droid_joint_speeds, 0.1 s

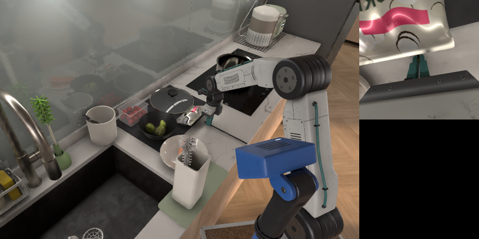R joints -15 28 102 0 50 -30, 808 121 14, 0 0 -100, 71 -71 0, 5. Camera -54 471 808, 74 -17 -65, -16 -98 8

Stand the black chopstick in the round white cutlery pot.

[-0.05, -0.21, 0.04, -0.05, 0.15, 0.08, 1.00]
